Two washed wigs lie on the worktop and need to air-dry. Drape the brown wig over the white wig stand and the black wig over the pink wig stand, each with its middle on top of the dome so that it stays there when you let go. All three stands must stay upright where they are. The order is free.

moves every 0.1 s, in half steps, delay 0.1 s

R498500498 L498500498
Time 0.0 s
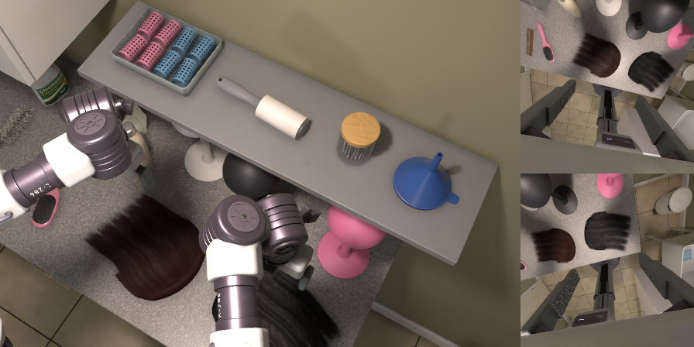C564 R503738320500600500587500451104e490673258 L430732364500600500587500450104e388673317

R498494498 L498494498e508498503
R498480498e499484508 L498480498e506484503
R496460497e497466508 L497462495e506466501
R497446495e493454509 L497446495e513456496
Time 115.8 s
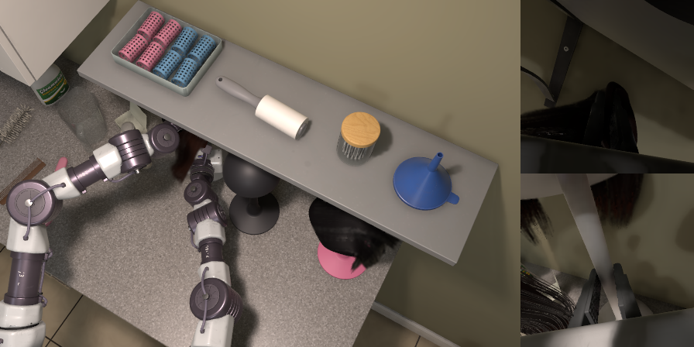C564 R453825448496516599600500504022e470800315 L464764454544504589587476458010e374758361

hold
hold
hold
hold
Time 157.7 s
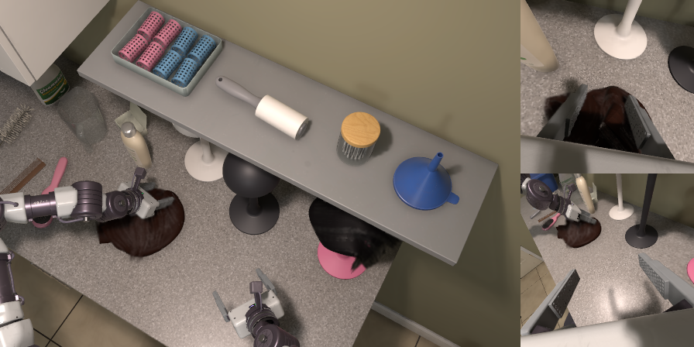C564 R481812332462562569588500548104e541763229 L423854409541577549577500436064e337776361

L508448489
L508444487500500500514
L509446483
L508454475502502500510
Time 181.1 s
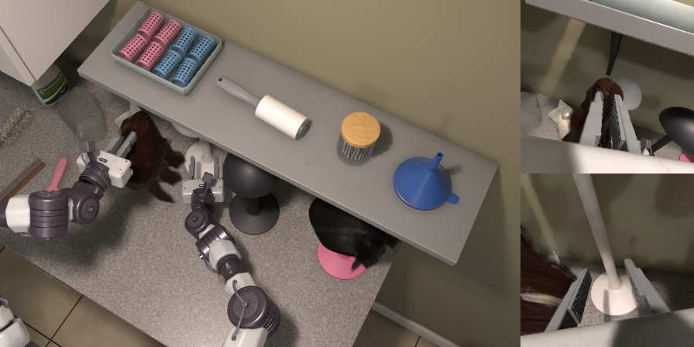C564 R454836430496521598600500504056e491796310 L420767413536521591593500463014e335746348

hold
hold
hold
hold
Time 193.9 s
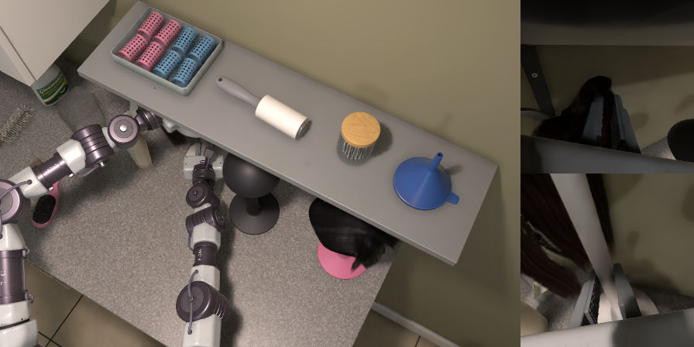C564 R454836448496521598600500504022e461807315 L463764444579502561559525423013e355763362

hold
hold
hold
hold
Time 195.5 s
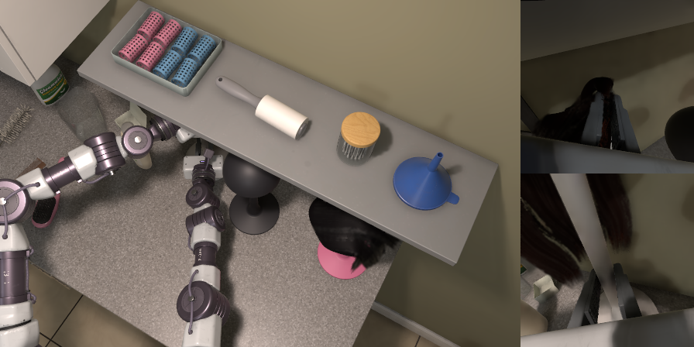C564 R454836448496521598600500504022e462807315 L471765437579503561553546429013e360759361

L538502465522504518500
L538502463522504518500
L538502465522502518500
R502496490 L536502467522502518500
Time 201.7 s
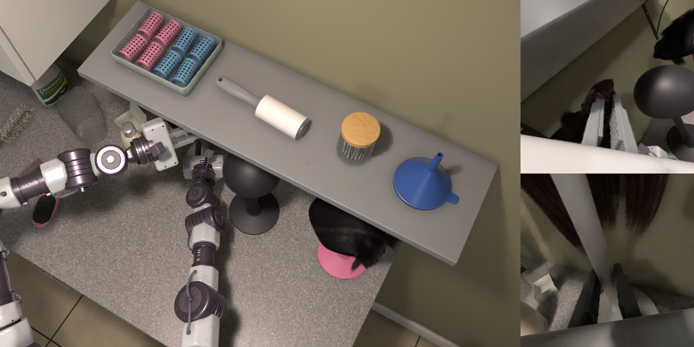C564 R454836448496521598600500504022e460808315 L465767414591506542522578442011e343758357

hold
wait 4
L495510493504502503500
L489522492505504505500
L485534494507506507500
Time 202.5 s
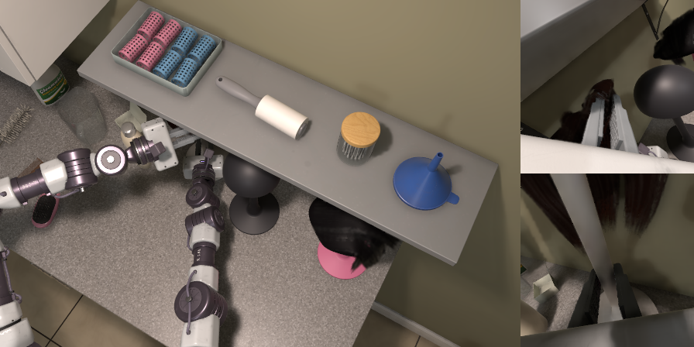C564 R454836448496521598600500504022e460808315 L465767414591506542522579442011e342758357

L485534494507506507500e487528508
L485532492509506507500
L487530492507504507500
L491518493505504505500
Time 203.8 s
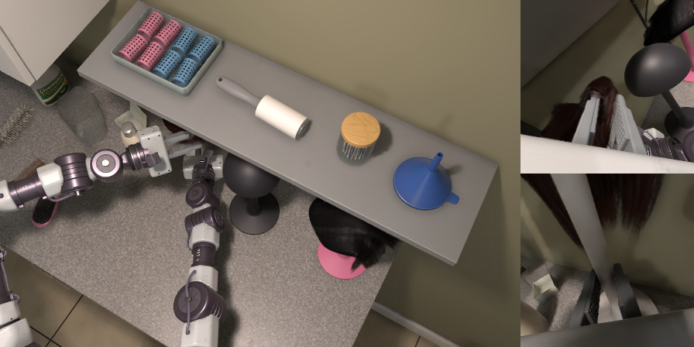C564 R454836448496521598600500504022e460808315 L461777413592509538514583447027e338763358

hold
hold
hold
hold
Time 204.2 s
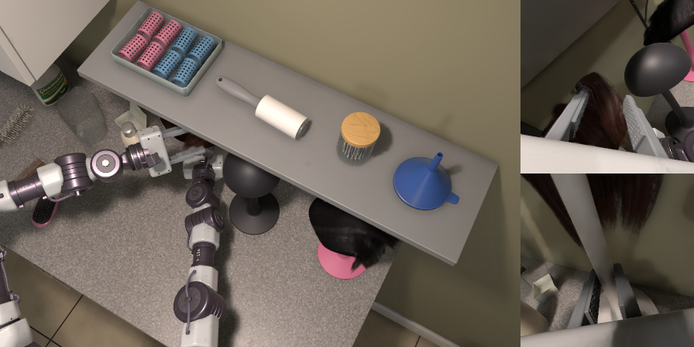C564 R454836448496521598600500504022e460808315 L461777413592509538514584447055e338763358

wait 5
L491498493
L481498489
L474498486
L472498483
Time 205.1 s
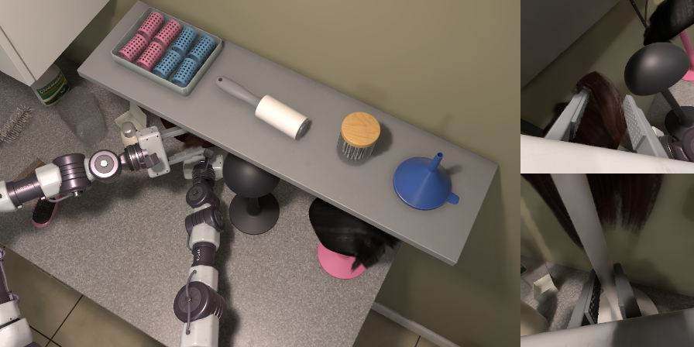C564 R454836448496521598600500504022e460808315 L460777412592508538514584447055e336764358

L470496483496498499500
L468494483492498501500
L459488479484494499500
L447484477476492500500e458488473
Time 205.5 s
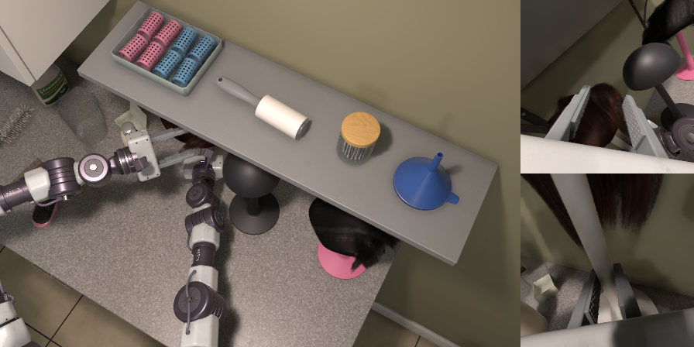C564 R454836448496521598600500504022e460808315 L454776410592509539515582445055e330764355

L442482473472490500500
L443482475472490500500
L464490482480494501500
L485494492
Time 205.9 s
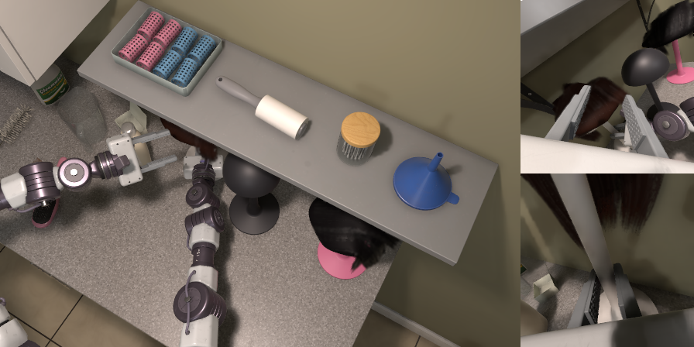C564 R454836448496521598600500504022e460808315 L443774406589515542519572434055e321763350

hold
hold
hold
L501496494
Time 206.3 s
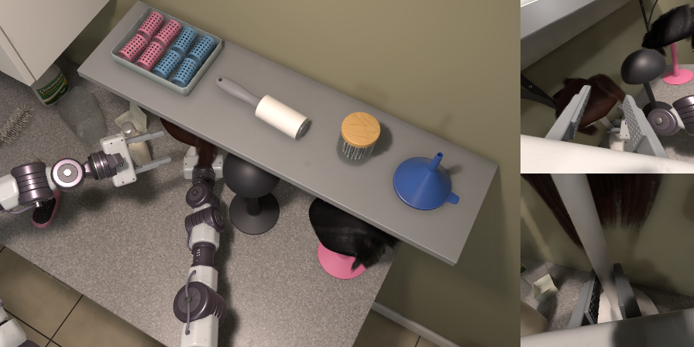C564 R454836448496521598600500504022e460808315 L441773405589518542519569431055e320762348

hold
hold
L481510493488492500506
L459524488475484502513
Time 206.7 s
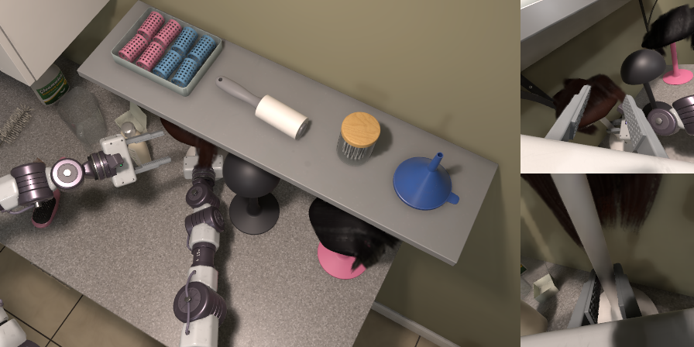C564 R454836448496521598600500504022e460808315 L441773405589518542519569431055e320762348

L442532483467478503500
L440532482465478505512
L442532483465478505500
L444532483465478505507
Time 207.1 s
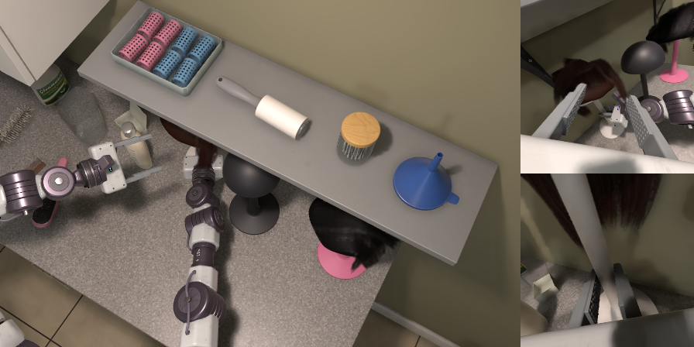C564 R454836448496521598600500504022e460808315 L432779403583527548527556422073e314763345

L444534483467478505500
L444534483467478505508
L442534481465478507500
L442532481465478507508e487508492
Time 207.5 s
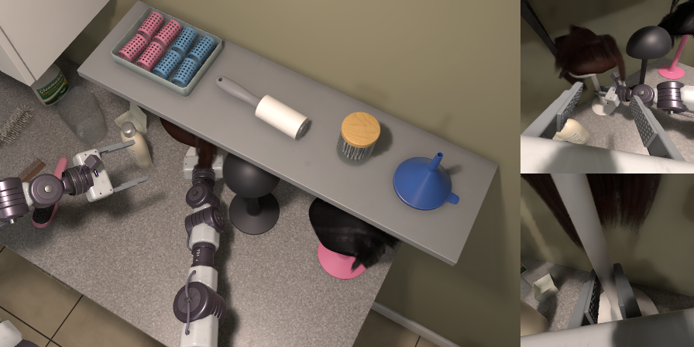C564 R454836448496521598600500504022e460808315 L421785400575540552538539416084e310764341

L445532479465480505500
L445534479465478505507
L445534479467478505500
L443532479467478505508
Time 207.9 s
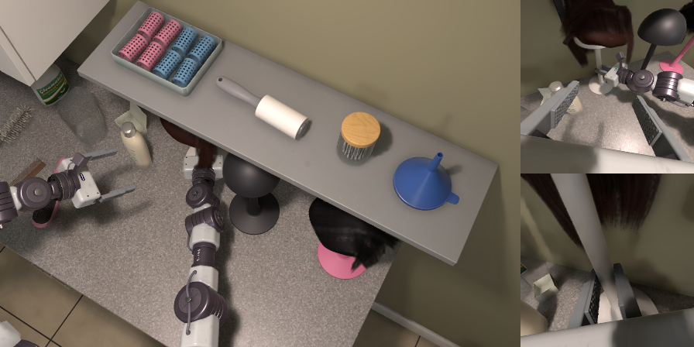C564 R454836448496521598600500504022e460808315 L410792397567554551549520415097e307766339

L443534477465480505500
L447530479467480505500
L464520484477486504500
hold
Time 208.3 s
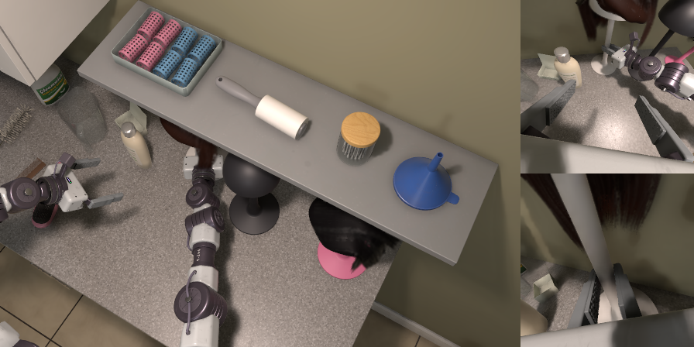C564 R454836448496521598600500504022e460808315 L400797394560565547559505419104e304767337

hold
hold
hold
hold
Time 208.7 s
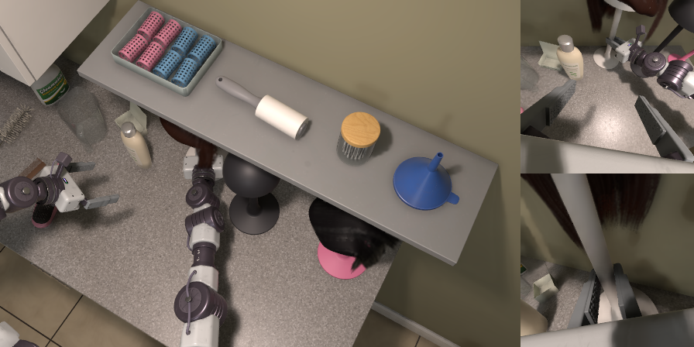C564 R454836448496521598600500504022e460808315 L397799393556569545562500422104e304767337

hold
L500498498
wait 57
L537478508511496498460
L574458520519494495460
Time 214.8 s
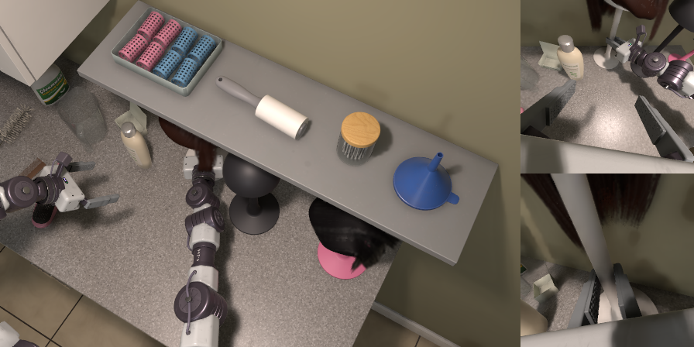C564 R454836448496521598600500504022e460808315 L397800393556569545562500422104e304767337

L601444528525490494460
L605442529527490494460
L603444528527490494460
L601444528528490492460
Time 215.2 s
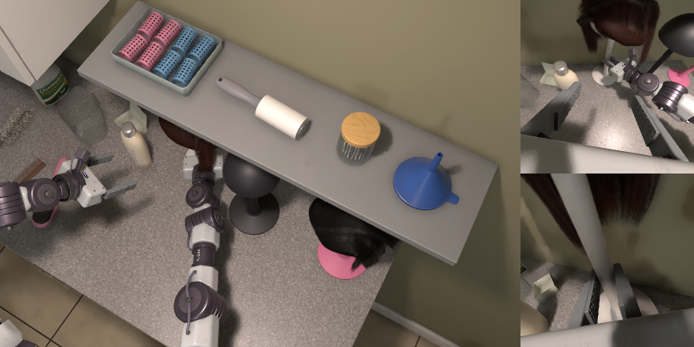C564 R454836448496521598600500504022e460808315 L412791398556561557567508426082e315756342

L599442530526490492460
L599442528526490492460
L597446529526490492461
L590452530525490494500
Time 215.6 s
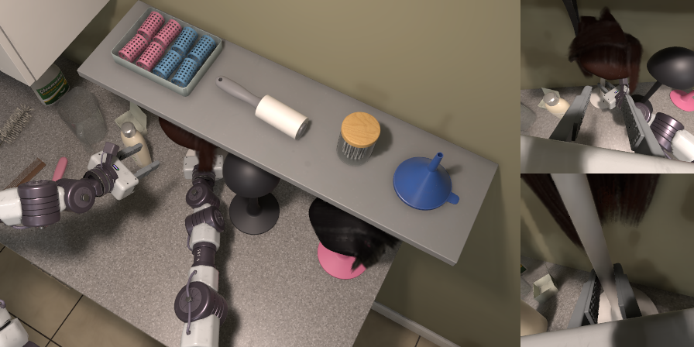C564 R454836448496521598600500504022e460808315 L431781405554548569572517432046e333746347

L573472538521490495500
L558492546517492497500e570498519
L545508552512492498500
L538516555511494498500
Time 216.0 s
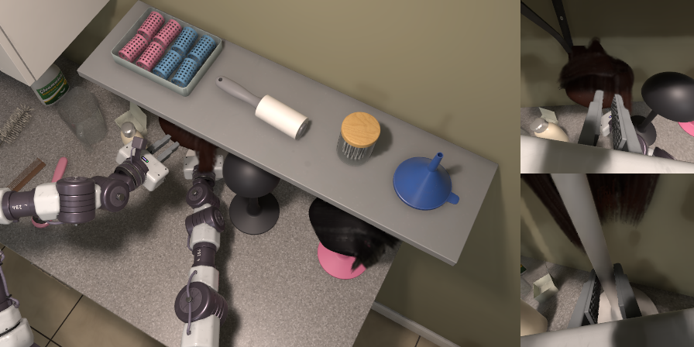C564 R454836448496521598600500504022e460808315 L446776412551537578576523439016e349743350

L536520552509494497500
L532520552508494499500
L521512534
hold
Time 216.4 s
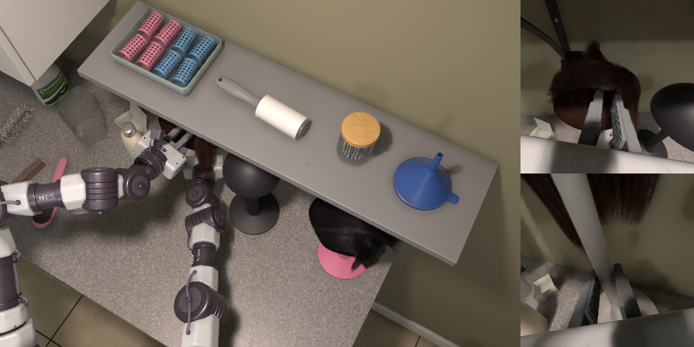C564 R454836448496521598600500504022e460808315 L453779423548532582579525444016e358746354

L500498498502500498500
hold
hold
hold
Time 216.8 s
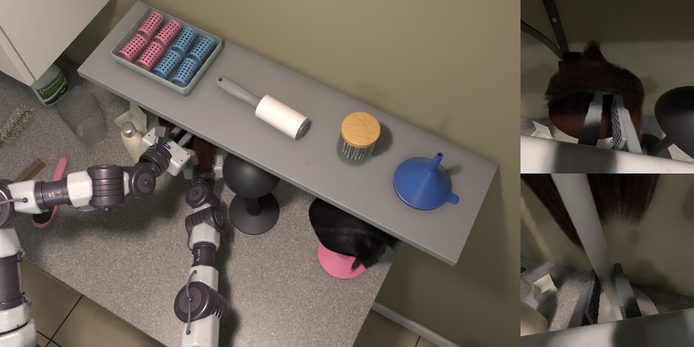C564 R454836448496521598600500504022e460808315 L454780425547531583579526445016e359747355

hold
hold
hold
hold
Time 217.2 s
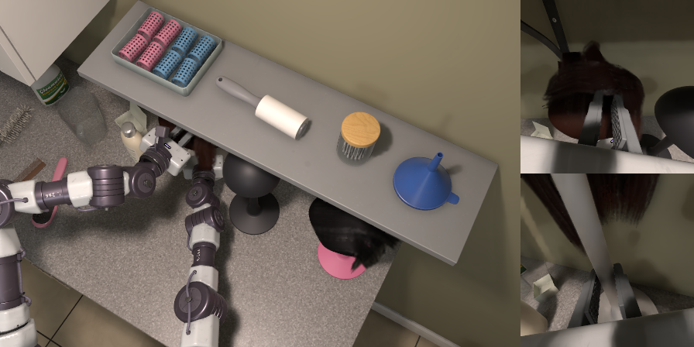C564 R454836448496521598600500504022e460808315 L454780425548530583579526445016e359747355

L500498498
L500502502500500502500
L501504504
L501504504
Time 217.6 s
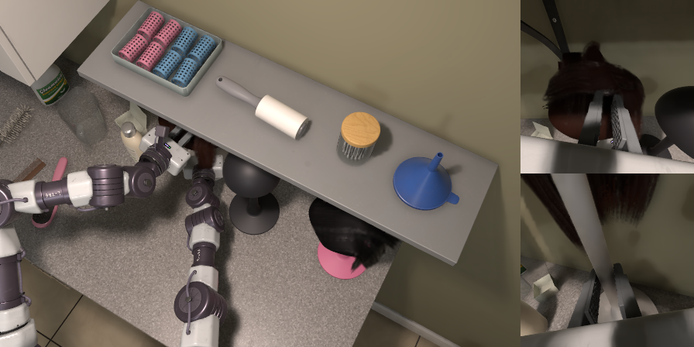C564 R454836448496521598600500504022e460808315 L454780425548530583579526445016e359747355

L502504502
L500504502
L500504502
L502504502
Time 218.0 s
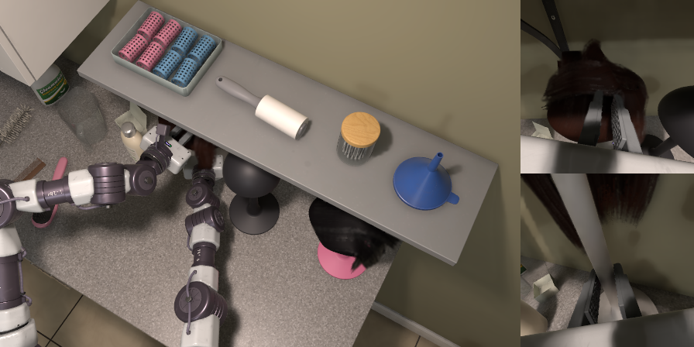C564 R454836448496521598600500504022e460808315 L454781426547531582579527445016e359748356

L502504502
L502504502
L502504502
L502504502
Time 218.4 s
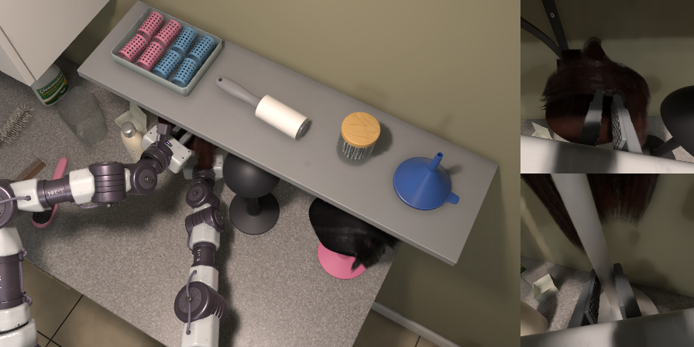C564 R454836448496521598600500504022e460808315 L454782427547531582579527445016e359749356

L501496494
hold
hold
hold
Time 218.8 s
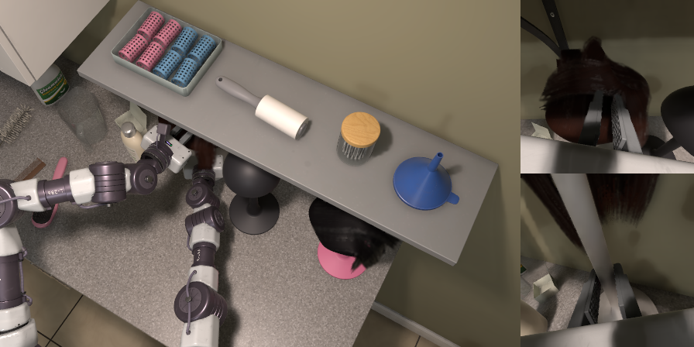C564 R454836448496521598600500504022e460808315 L454782427547531583579527445016e359749356

hold
hold
hold
hold
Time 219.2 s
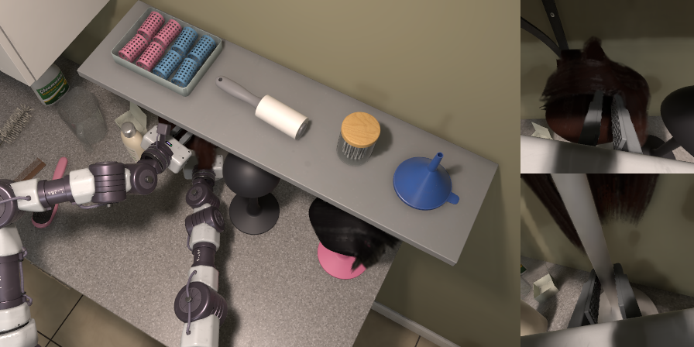C564 R454836448496521598600500504022e460808315 L454782427547531582579527445016e359749356

hold
L502496498
L502494502
L501490506
L502488511
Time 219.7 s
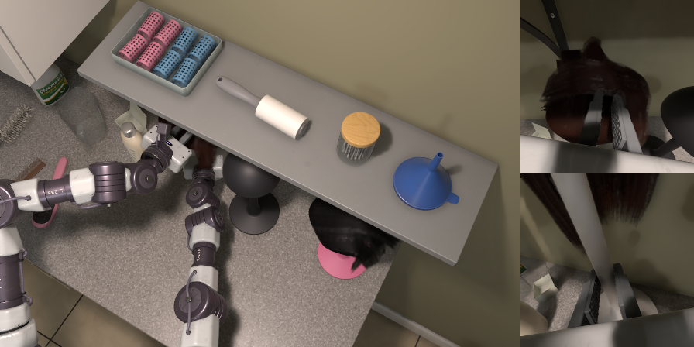C564 R454836448496521598600500504022e460808315 L454782428547531582579527445016e360749356

L502486511
L502488512
L502488511
L502490512
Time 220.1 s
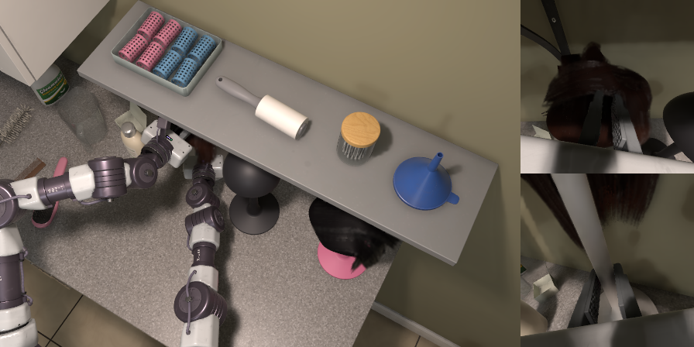C564 R454836448496521598600500504022e460808315 L454780430547531582579527445016e360749356

L502488512
L502490512
L502488512
L502490512
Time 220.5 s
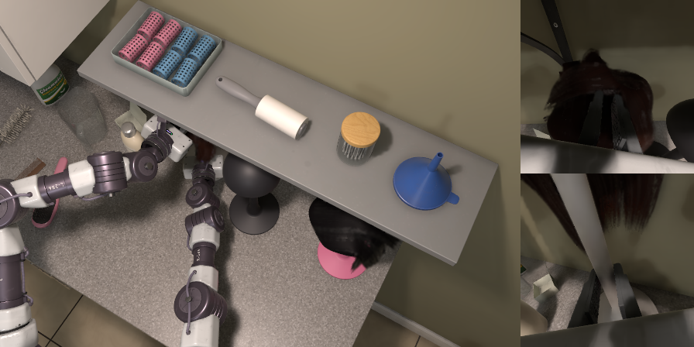C564 R454836448496521598600500504022e460808315 L455778433547531582579527445016e361749356

L502488512
L502490512
L502490512
L504492513
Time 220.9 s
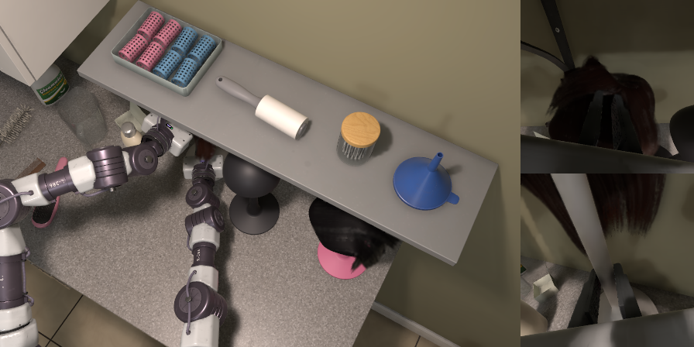C564 R454836448496521598600500504022e460808315 L455776436547531582579527445016e362749356

L502492511
L503494505
hold
hold
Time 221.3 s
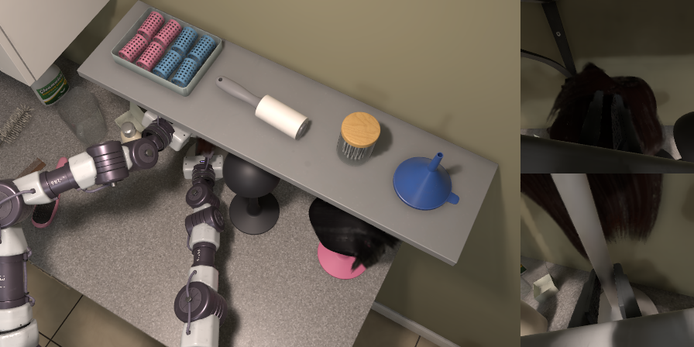C564 R454836448496521598600500504022e460808315 L455775438547531582579527445016e363750357

hold
hold
hold
L500498498
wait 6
L499490492
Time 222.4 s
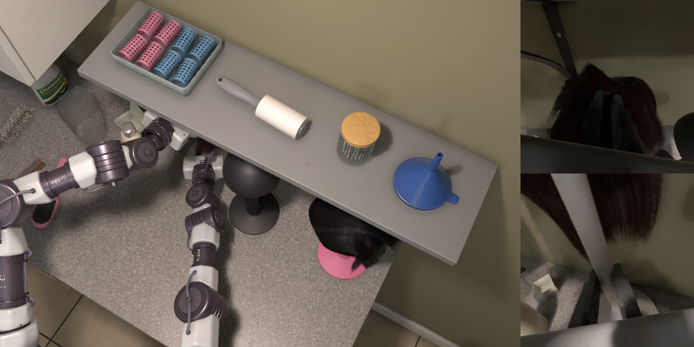C564 R454836448496521598600500504022e460808315 L455775439547531582579527445016e363750357

L497480483
L489474470498500498500
L476478458494500497500
L462482443490502496500e457486487
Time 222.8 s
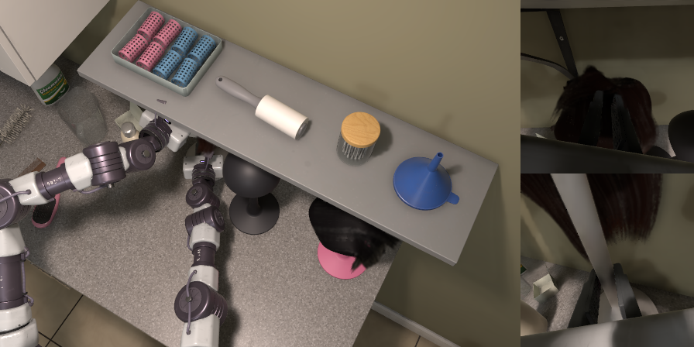C564 R454836449496521598600500504022e460808315 L454772436547531582579526445016e361748356

L454486432488502496500e446486483
L451492425488504496500e440488482
L449498425486504496518e440496484
L446516433482506499500e437504486
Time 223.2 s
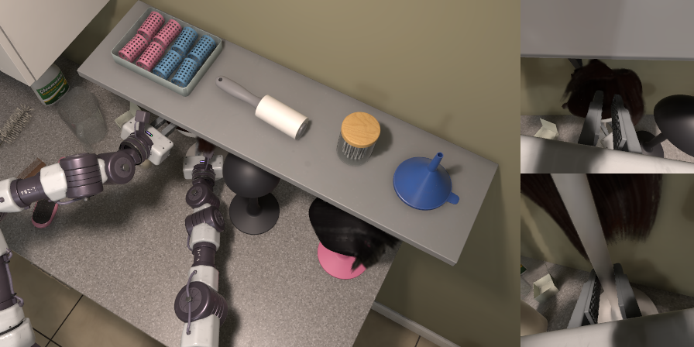C564 R454836448496521598600500504022e460808315 L446770425549535580579520442016e351745353

L443534440477506503540e437514488
L438556446473508506536e434522492
L435566451472510508540e434530494
L431572453470512509540
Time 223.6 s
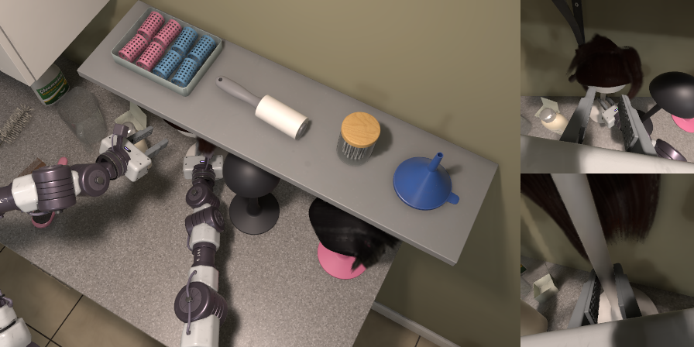C564 R454836448496521598600500504022e460808315 L434777413553547571576512436043e338747350

L429576450470512509540
L431576449468512509540
L437570452470510509539
L459546467481506507500
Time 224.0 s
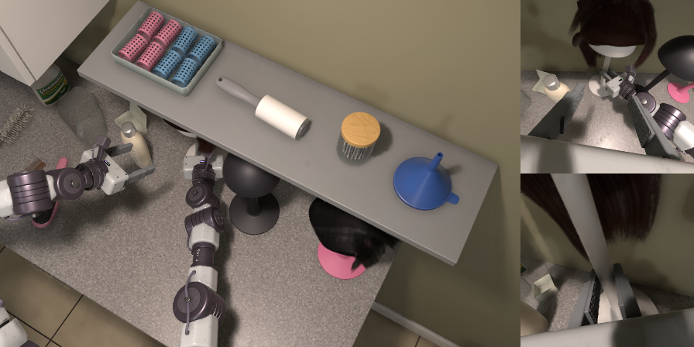C564 R454836448496521598600500504022e460808315 L420792404554562557570503429079e325754348

L480520483491504505500
hold
L503498496
hold
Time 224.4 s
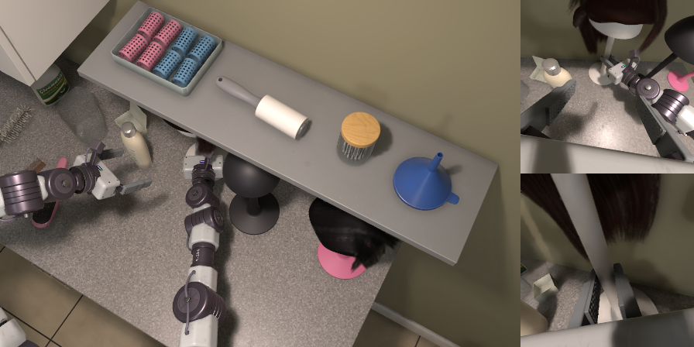C564 R454836448496521598600500504022e459808315 L416796402554567551569500427104e321757347

hold
hold
hold
hold
hold
L501498496
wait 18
R502496490500500500507
hold
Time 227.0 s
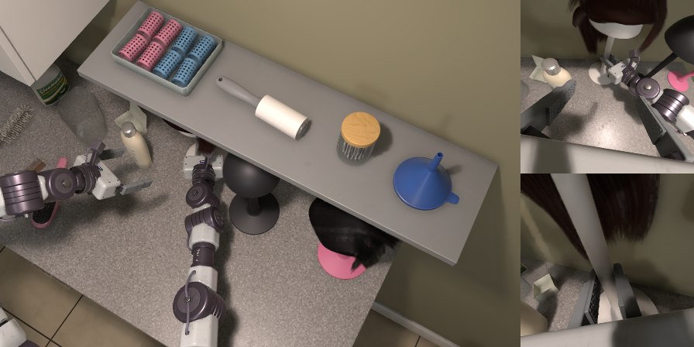C564 R454836448496521598600500504022e460808315 L416796402554567551569500427104e321757347

R500496490500500500510
R502496488500500500503
R500496488500500500507
hold
